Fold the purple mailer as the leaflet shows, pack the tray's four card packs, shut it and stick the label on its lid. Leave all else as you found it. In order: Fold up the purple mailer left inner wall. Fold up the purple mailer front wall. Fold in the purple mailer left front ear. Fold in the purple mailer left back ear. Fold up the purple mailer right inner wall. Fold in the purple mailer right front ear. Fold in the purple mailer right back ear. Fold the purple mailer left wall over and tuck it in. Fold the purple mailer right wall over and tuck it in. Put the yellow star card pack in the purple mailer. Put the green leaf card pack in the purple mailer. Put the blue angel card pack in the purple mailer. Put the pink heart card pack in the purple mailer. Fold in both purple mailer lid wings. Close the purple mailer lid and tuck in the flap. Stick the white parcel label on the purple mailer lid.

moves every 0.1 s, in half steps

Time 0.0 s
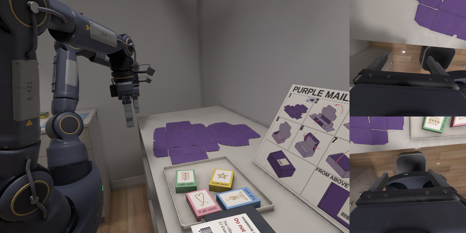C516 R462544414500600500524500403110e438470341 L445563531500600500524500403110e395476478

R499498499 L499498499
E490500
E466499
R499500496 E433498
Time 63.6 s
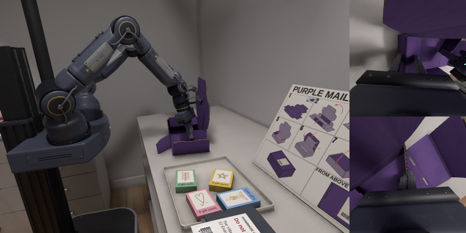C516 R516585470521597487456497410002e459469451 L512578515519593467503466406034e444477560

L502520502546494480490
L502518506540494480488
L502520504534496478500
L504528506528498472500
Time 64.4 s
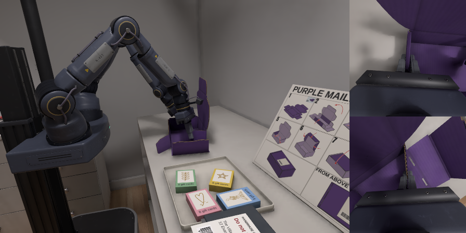C516 R516585470521597487456497410002e459470451 L514584518555584502504500400010e443467513

L502506508500500486494
L502506506500500492495
L502506504502498498495
hold
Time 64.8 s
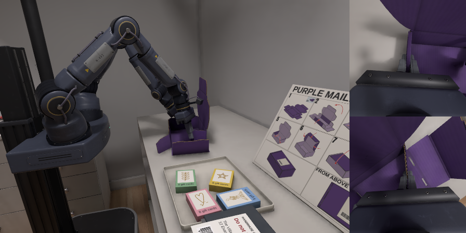C516 R516585470521597487456497410002e459470451 L515584518558581502504500400008e443469507

L500506502500500498500
hold
hold
L500506502500500498509
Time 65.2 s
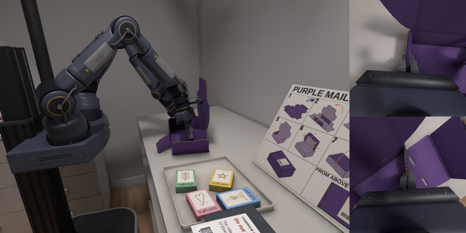C516 R516585470521597487456497410002e459469451 L515584518559581502504500400008e443469507

hold
hold
L498512502
L496520500
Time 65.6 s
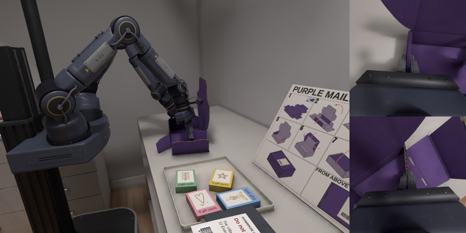C516 R516585470521597487456497410002e459469451 L515585518560580502504500400009e443469506

L494524500
L496526500
L496530500
R500498500502500498528 L496532500
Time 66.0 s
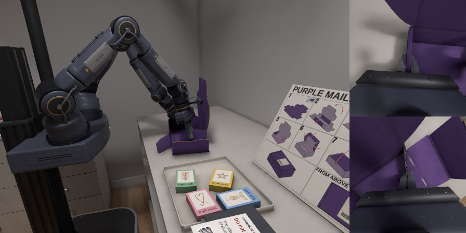C516 R516585470521597487456498410002e459469451 L515588519559580503504500400009e444472505

L496534500
R502494498502496500538 L498536500e516532482
R510470482502472500500 L498534500e514532476
R514440466506450500500 L498528500500500496500e512530472
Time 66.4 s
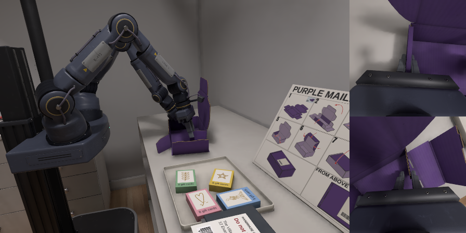C516 R517581467522597491470499405026e459468446 L514589518557582502504500400010e445472506

R482430466512456506500 L500514500
R444434476516474514467 L500502500
R412454482516482516500 L500498500
R390478486516484516500
